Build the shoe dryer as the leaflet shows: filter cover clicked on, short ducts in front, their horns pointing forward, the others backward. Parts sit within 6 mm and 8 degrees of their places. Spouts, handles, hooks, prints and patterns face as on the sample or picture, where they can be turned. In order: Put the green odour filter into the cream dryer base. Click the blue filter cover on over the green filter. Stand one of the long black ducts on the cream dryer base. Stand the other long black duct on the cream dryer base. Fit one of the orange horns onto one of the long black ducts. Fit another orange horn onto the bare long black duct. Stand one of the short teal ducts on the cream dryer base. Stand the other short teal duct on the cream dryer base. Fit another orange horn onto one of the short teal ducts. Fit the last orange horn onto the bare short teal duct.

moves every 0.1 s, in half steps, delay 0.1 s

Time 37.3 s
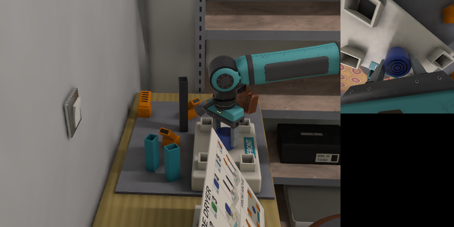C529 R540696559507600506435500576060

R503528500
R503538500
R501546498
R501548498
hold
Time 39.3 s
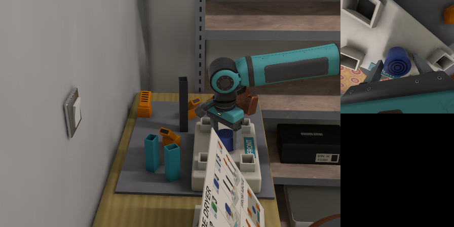C529 R540696558507600506435500576079

R503476500
R504454501
R506434505
R512424526500504500500
R519422551499510502500
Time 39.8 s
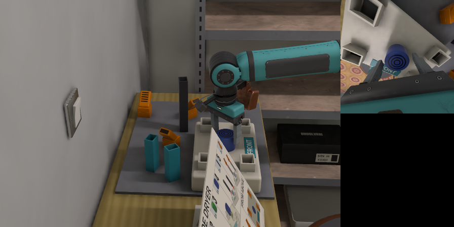C529 R540690559506600506435500576079

R529430580499522502500
R536436600497530503500
R537442612498538503500
R536448619498542503500
R534450620498546503500
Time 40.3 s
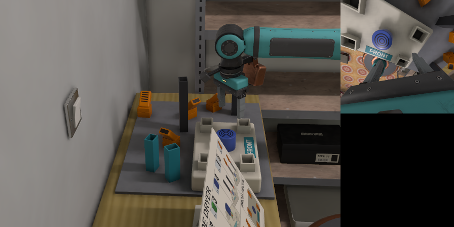C529 R545676575506600503447500585079

R532452622500546504500
R530452623500546504500
R528452624500544504500
R525454625501546504500
R522456626501544504500
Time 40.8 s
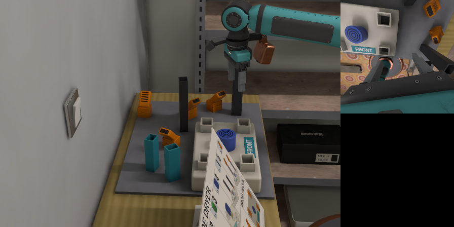C529 R552665601503600500478501597079

R522460627501542504500
R520466626502538502500
R520478613502528502500
R516490596502518502500
R512504563
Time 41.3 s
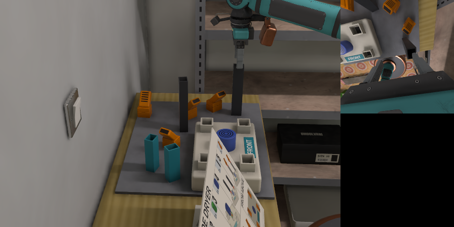C529 R556658629500600499508501600079

R507512536
hold
R504504502
hold
hold
